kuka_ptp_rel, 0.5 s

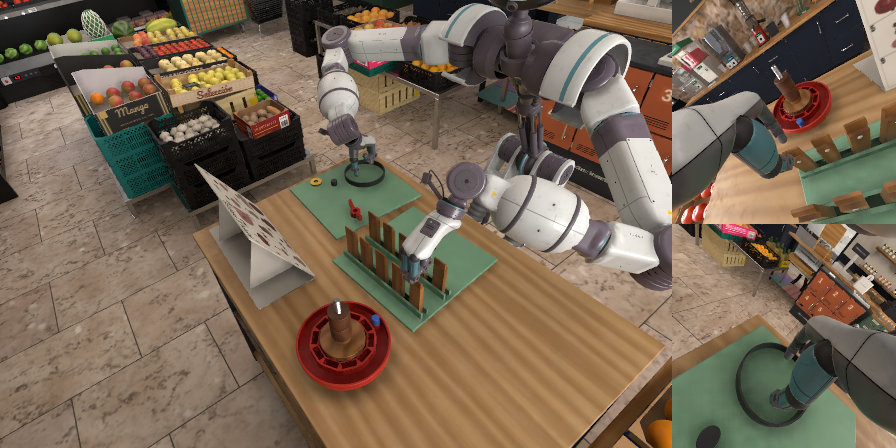R joints 101 67 -98 125 102 -104 -135, 407 -336 913, -1 0 -100, -97 -26 1, 43, tips 21 14 154, 21 101 155, 8 54 93. L joints 71 54 -47 125 38 -92 63, 674 239 1026, 5 1 -100, -98 -17 -5, 12, tips 21 -36 153, 23 -81 155, 8 -54 93. Torso joints 485. Base. Camera 1136 698 1806, -36 -64 -68, -82 56 -10

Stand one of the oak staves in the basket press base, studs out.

R: GRIP(42.9)
L: PTP_REL {A1 -3.55, A2 -0.06, A3 -1.19, A4 -0.92, A5 -3.62, A6 3.26, A7 0.67}
L: GRIP(11.5)
